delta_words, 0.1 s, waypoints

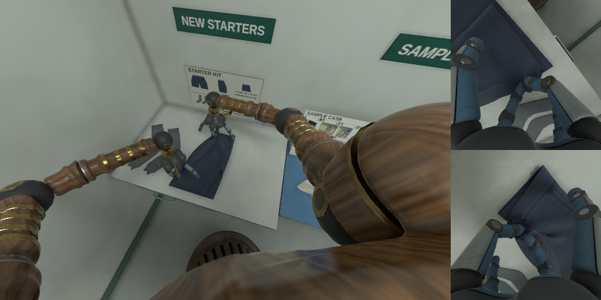R -62 858 703, 0 100 0, -29 0 -96, 1, tips 0 -18 175, 115 0 177, 1 3 173, -116 0 177. L -264 838 415, 0 100 0, -30 -1 -95, 0, tips 0 9 179, 116 0 177, -1 -11 180, -116 0 177. Base. Head -22 56. Camera 1737, 0 83 55, 100 0 0

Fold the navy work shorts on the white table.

R left 5 down 4 away 4 cw 1 tipleft 1 close 1t500520486i500500500m499470475r500500500 L left 11 down 11 near 2 tipaway 0 close 1t500470478i500500500m501543463r500500500
